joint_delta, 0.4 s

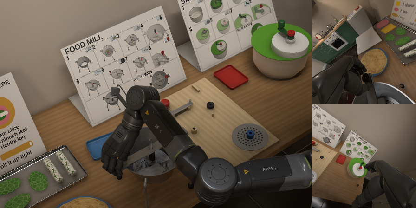R joints 137 14 -70 82 -91 110 -111, 436 -10 443, 0 0 -100, 100 0 0, 96, tips 15 -12 123, 21 106 124, 4 106 125, -13 107 122, -28 104 102. L joints 131 80 -110 72 53 -107 90, 386 714 184, 1 0 -100, 33 -94 0, 32, tips 15 -23 124, 21 -71 125, 4 -71 126, -13 -71 122, -28 -73 109. Torso joints 200. Base. Camera -566 945 1350, 67 -26 -70, -41 -91 -6

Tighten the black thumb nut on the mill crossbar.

R508497503493502505497500 L485323350203681410767494t500496500i500504500m500505500r500505500l500504500 T495 B500500500
